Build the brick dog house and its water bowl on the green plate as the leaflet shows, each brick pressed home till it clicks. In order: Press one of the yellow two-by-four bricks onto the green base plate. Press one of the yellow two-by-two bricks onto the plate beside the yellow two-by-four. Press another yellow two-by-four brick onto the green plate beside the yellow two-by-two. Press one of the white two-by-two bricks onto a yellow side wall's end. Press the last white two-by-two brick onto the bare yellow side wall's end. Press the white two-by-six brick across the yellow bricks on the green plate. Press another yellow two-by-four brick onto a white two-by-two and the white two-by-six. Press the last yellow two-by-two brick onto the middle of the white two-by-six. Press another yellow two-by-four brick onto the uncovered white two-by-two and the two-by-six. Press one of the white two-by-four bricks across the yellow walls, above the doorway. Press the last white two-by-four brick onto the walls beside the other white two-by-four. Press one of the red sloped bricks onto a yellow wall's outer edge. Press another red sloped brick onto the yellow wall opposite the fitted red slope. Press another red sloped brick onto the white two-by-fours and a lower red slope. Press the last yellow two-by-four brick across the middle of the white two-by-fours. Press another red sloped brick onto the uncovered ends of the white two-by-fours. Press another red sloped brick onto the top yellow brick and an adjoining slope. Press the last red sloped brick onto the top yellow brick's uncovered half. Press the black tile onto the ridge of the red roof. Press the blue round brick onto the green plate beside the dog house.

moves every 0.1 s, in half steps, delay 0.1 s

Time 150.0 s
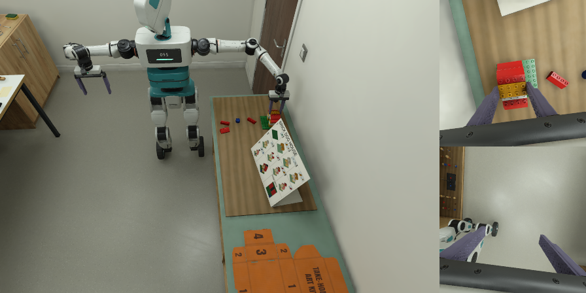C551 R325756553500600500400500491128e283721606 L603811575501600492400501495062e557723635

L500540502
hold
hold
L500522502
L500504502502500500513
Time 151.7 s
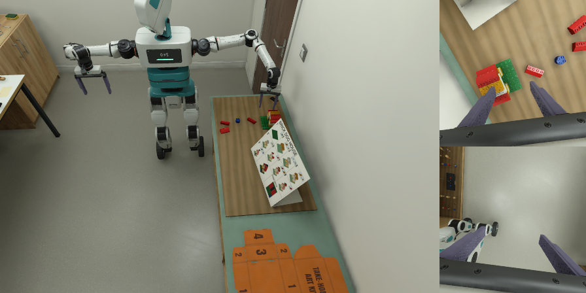C551 R325756553500600500400500491128e283722605 L584800577500600496403501525081e555713646

L433594507504548501500
L442592506504544499500
L460572504502532498500
L479548502500518500500
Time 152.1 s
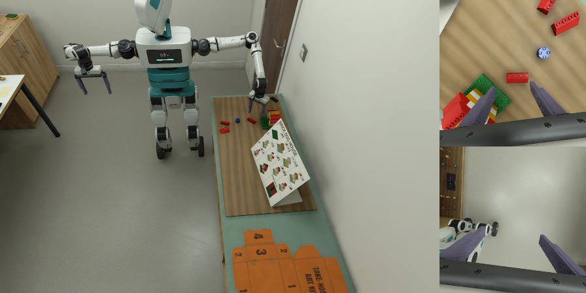C551 R325756553500600500400500491128e283722605 L569820578500600500418500558081e556716643

L492524500
L498506500500502500500
hold
hold
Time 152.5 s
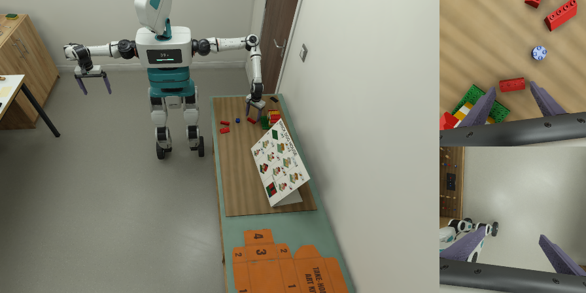C551 R325756553500600500400500491128e283722605 L566826578500600500423500564081e556718641

L498512498
L499524496500498500500
L499526496
L502518500500500500460
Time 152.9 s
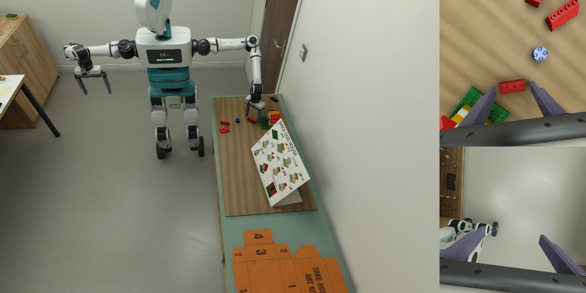C551 R325756553500600500400500491128e283722605 L566830577500600500423500564081e556720639

L500510502500500500460
L500506500500500500460
hold
L500500500500500500460
